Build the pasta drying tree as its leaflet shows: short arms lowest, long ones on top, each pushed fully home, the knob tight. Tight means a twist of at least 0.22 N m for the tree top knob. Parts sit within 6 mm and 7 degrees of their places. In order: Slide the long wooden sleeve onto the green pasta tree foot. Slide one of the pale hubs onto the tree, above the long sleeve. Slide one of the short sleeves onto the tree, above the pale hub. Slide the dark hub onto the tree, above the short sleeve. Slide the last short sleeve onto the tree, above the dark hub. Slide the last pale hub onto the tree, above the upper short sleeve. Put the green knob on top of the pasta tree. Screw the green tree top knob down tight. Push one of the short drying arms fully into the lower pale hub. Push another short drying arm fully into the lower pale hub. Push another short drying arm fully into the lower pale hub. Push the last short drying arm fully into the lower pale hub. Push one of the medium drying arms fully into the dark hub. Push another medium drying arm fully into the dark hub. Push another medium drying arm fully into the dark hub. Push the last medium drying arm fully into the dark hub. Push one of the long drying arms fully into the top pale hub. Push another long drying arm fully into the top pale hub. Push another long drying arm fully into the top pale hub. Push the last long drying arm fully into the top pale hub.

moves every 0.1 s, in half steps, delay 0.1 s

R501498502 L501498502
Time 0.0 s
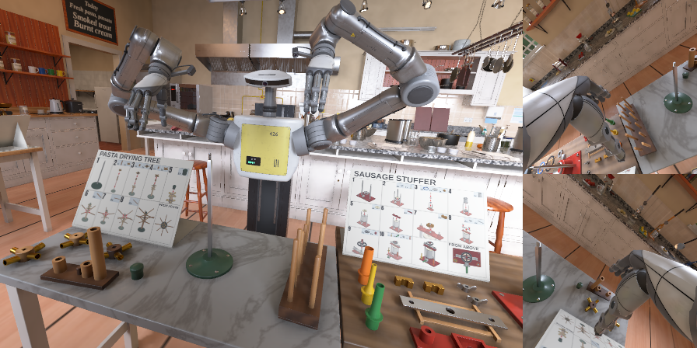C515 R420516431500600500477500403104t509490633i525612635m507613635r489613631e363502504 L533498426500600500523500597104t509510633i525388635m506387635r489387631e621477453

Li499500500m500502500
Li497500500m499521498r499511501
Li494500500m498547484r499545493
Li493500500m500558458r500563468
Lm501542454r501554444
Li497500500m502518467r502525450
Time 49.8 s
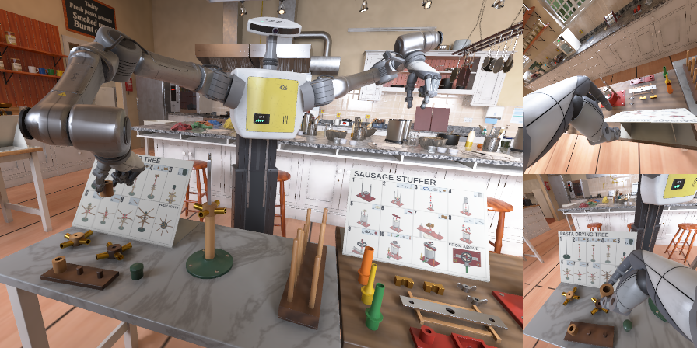C515 R409549392442579520535502594011t515531634i517569635m507548568r489547560e401473424 L631491466500600500475500597024t514477634i517422635m507453580r489457571e647451574

R597424526499536498500t502520493
R599428529499538498500t502521493
R602434530501540497500t502521493
R606440532501540497500t502520494
R608448531501540494500t502520494
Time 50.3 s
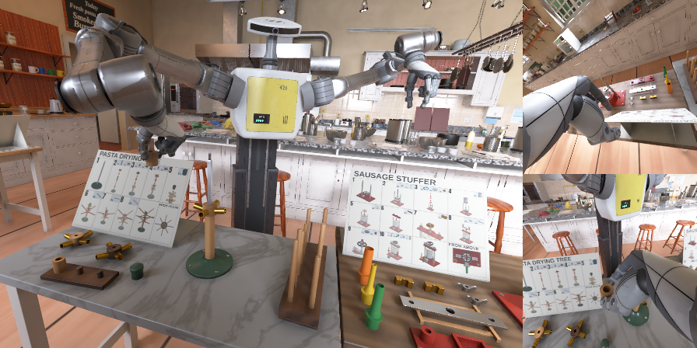C515 R438529400453580537565503576011t515531634i517569635m507548568r489547560e402464425 L631491466500600500475500597024t514477634i517422635m507453580r489457571e647451574

R609454533500540493500t502520494e504480502
R599462529500538493500t502520494
R588472527499534496500t502520494
R567484520499526496500t502521494
R546494515499518496500t502521494
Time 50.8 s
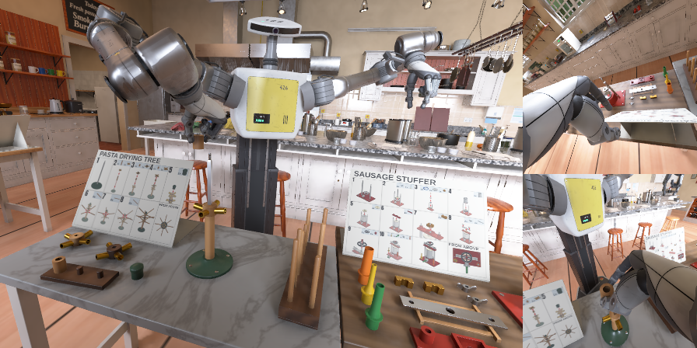C515 R461521407466581548583502556011t515531634i517569635m507548568r489547560e402460426 L631491466500600500475500597024t514477634i517422635m507453580r489457571e647451574

R524502508499512496500t502521494
R511506505t502521493
Rt502517495i502484495
Rt501511497i501490498
Rt501509498i501492498
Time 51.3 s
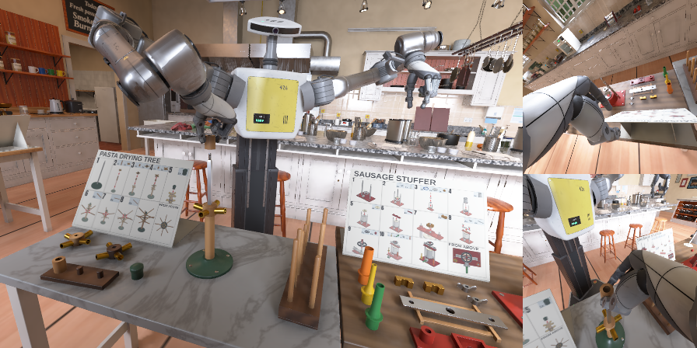C515 R466521409471582549587500550011t515531634i516569635m507548568r489547560e402461426 L631491466500600500475500597024t514477634i517422635m507453580r489457571e647451574

Rt501509498
R498500501t501508498
Rt501509498i501490498
hold
Rt501510497i501490497
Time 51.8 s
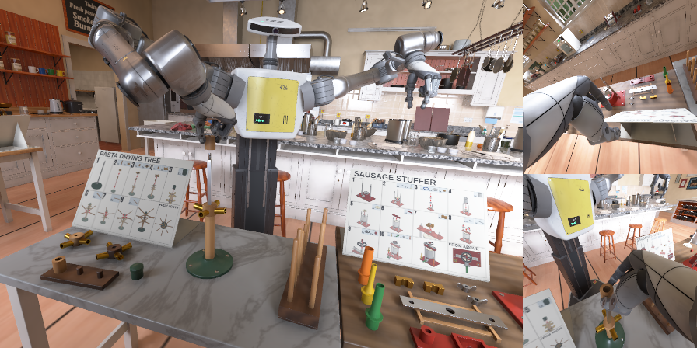C515 R466522409471582549587500550012t515531634i516570636m507548568r489547560e402461426 L631491466500600500475500597024t514477634i517422635m507453580r489457571e647451574

Rt501511497i502489497
Rt501511497
Rt501512497i502489497
R499502503t501513497i501488497
R498504501499500503500t501513496
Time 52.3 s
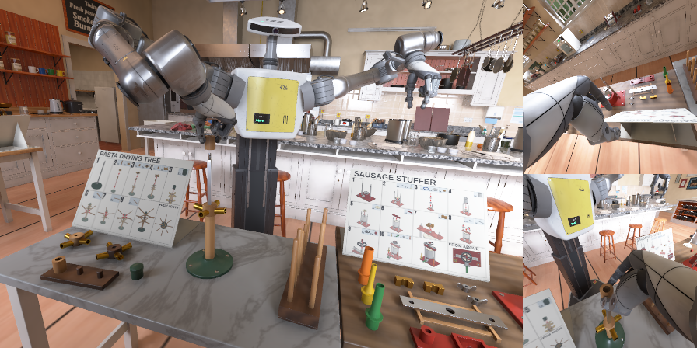C515 R466522409471582549587500550012t515531634i517569635m507548568r489547560e402461426 L631491466500600500475500597024t514477634i517422635m507453580r489457571e647451574

R498506501t501513496i502487496
R498508501t501513496
R497510502t501513497i502486496
R497510502t501514496i502486496
R498510504t501515496
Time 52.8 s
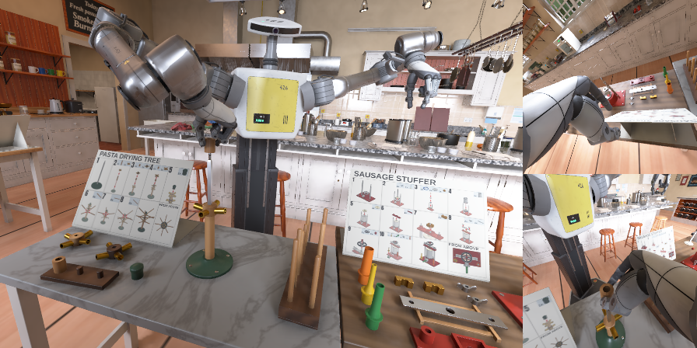C515 R466524408470582549587501550012t515531634i516569635m507548568r489547560e402462425 L631491466500600500475500597024t514477634i517422635m507453580r489457571e647451574

R499510503t501516496
R498510501498500501500t501516496i502485496
R498510501t501516495i502484495
R499510503t501516495i503484495
R499510503t501516495i503483494
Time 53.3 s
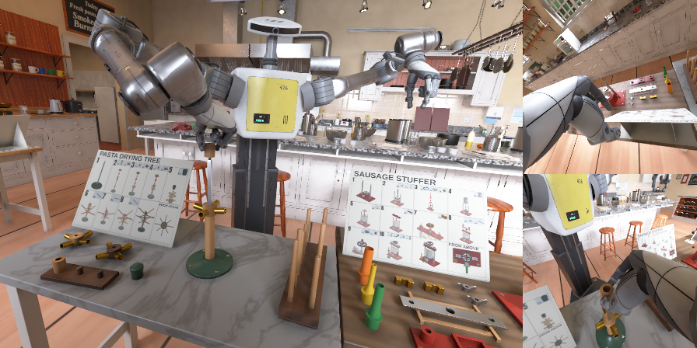C515 R466527408470582549587502550011t515531634i516570635m507548568r489547560e402463425 L631491466500600500475500597024t514477634i517422635m507453580r489457571e647451574

R498510501t501517495
R498510501t501517495
R499510503t501517495
R499510503t501514496i502487496
R497508502t501509498i501492498
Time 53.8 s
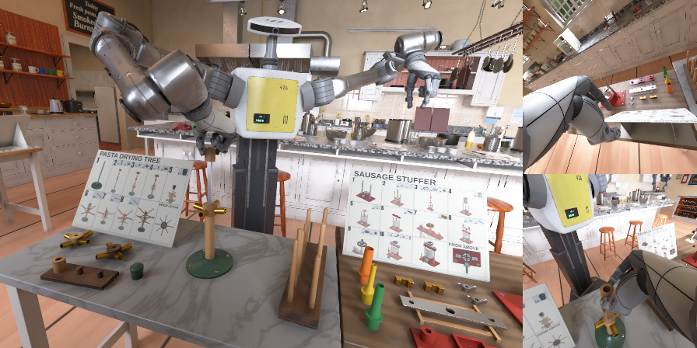C515 R466530408470582549587502550011t515531634i517569635m507548568r489547560e403464424 L631491466500600500475500597024t514477634i517422635m507453580r489457571e647451574

R497506502t501509498
Rt500509498
Rt500509498
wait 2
R498508501
R498522501
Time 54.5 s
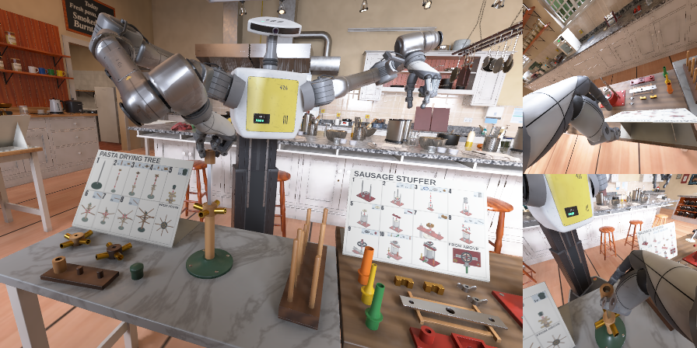C515 R466531408470582549587502550012t515531634i516570635m507548568r489547560e403465424 L631491466500600500475500597024t514477634i517422635m507453580r489457571e647451574

R498544501
R498560501
R498574504
R499580503t501510497i502490497
R498578501t501512497i502489497e515542487
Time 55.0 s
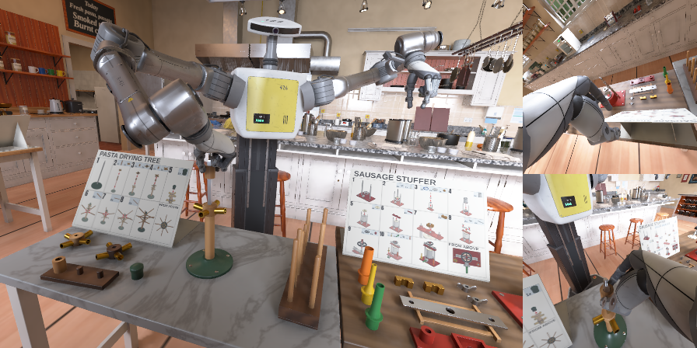C515 R466545408470582549587502550012t515531634i516570635m507548568r489547560e405474422 L631491466500600500475500597024t514477634i517422635m507453580r489457571e647451574

R498570501t501514496i502487496e518536488 Le502498496
R497552502t501516496i501485496
R498538504t502517495i502484495
R498518501t502518495i503483495
R499510503t501511497i502489497
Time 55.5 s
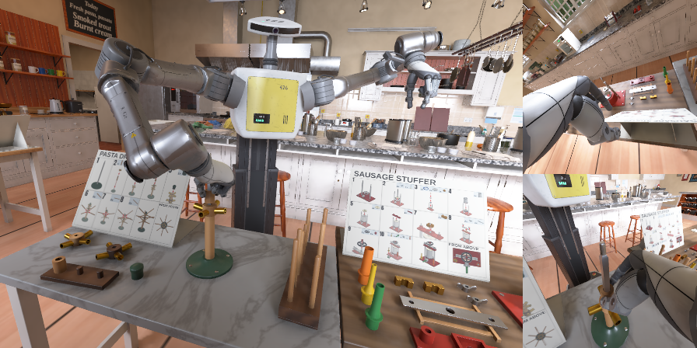C515 R466560408470582549587502550011t515531634i516569635m507548568r489547560e407480420 L631491466500600500475500597024t514477634i517422635m507453580r489457571e646451574

Rt500508498i501491498
Rt501508498
R498500501t501510498i501490498
Rt501509498i501491498
Rt501507498i501493498
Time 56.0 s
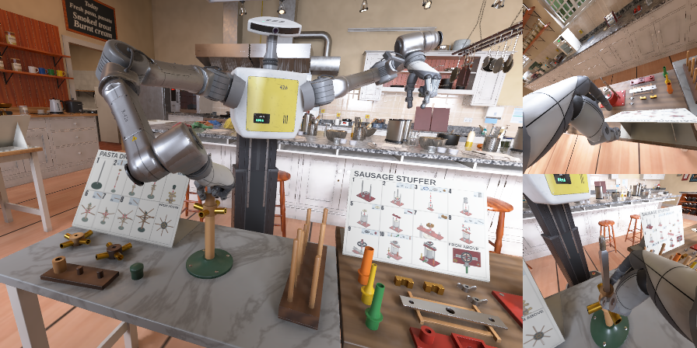C515 R466561408470582549587502550012t515531634i516570635m507548568r489547560e407481420 L631491466500600500475500597024t514477634i517422635m507453580r489457571e647451574

Rt500502499i500498499
R498498501t500500499i500501500
Rt500499500
R498496501i500501500
R500494500t500499500i500501500
R502488496t500497500i500503500
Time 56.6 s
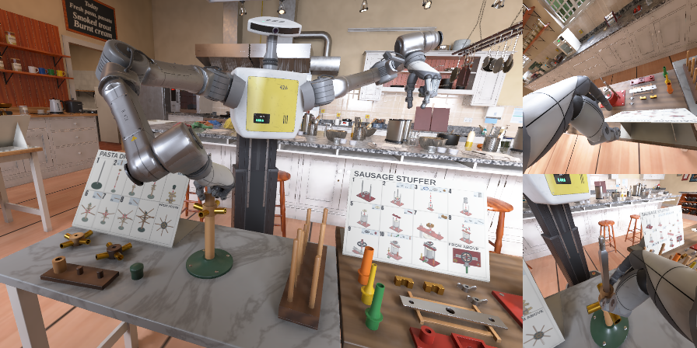C515 R466561408470582549587502550015t515529634i516571635m507548568r489547560e408481420 L631491466500600500475500597024t514477634i517422635m507453580r489457571e647451574

R506478491t499494500i500507500m500499504r500499503
R509468484t499494500i500507500m500499506r500497506
R509462477m500500506r500497507
R503464472500502500500t500499500i500501500m499500507r500498507
R486474466t500497501i500503500m499500506
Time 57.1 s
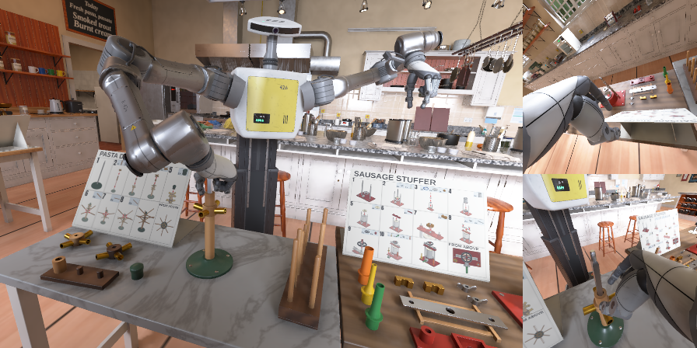C515 R468554404470582549587502550025t514522634i516579636m507548574r489544567e409478419 L631491466500600500475500597024t514477634i517422635m507453580r489457571e647451574

R466490460499504498500t499494501i500506500m500499505r500500503
R442514457498508497500t499494500i500506500m500500502
R422534456498510497500m500500501r500500501
R410550459497510499500m500500501
R404560466497510499500
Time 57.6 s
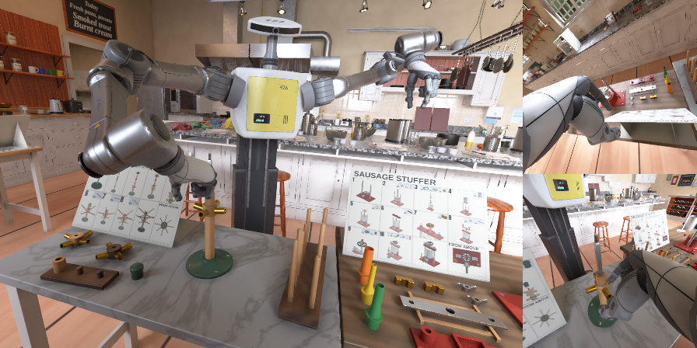C515 R456556393475583550590501544033t513516634i516585636m507547580r489544571e408481420 L631491466500600500475500597024t514477634i517422635m507453580r489457571e647451574

R402566477497512502500
R402570487497516502500
R401574497495516503500
R401578504496516505500
R403578510498518504500
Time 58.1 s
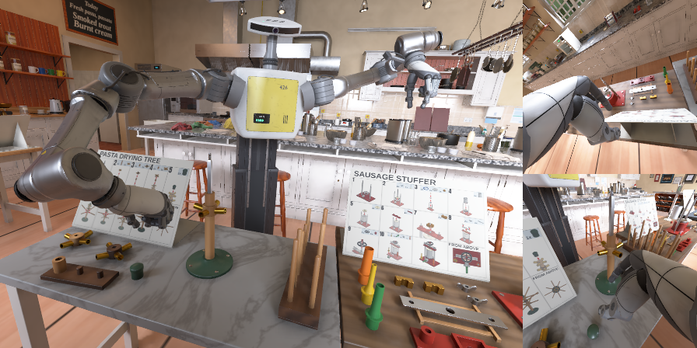C515 R431574388481584551595502532034t513516634i516585636m507547580r489543571e402493423 L631491466500600500475500597024t514477634i517422635m507453580r489457571e646451574

R405574516498518504500
R405570528499518503500
R409566540500518500500
R412560552502516499500
R418550558502514496500e470538535
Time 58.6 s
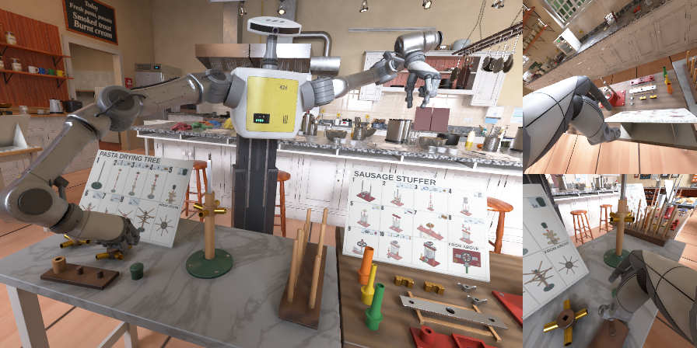C515 R407593394489583554599503516034t513516634i516585636m507547580r489543571e396507430 L630491466500600500475500597024t514477634i517422635m507453580r489457571e647451574

R430540554502512496500
R446532546503510498500
R465520531502508499500
R482512520
R491504511
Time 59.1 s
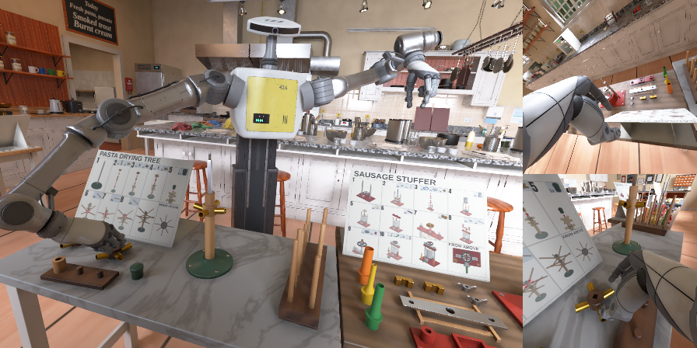C515 R393602406497582557600500506034t513516634i516585636m507547580r489543571e389515439 L630490466500600500475500597024t514477634i517422635m507453580r489457571e647451574

hold
hold
hold
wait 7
R503502505502500499500
R504506509
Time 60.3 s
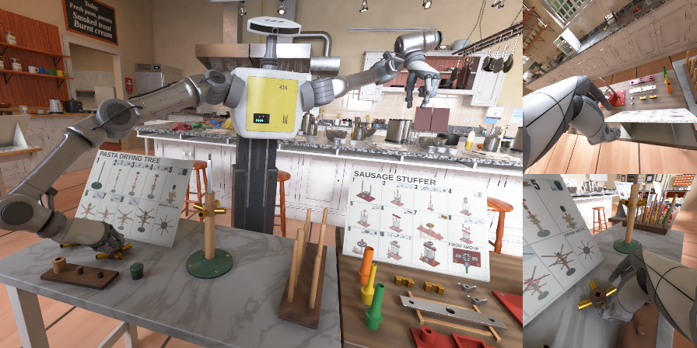C515 R392602406496582557600500506034t513516634i516585636m507547580r489543571e389515439 L630490466500600500475500597024t514477634i517422635m507453580r489457571e647451574

R503516515
R501522519
R501528523
R498526523500500500500t500502500i500498500
R499520520t501505500i500495500
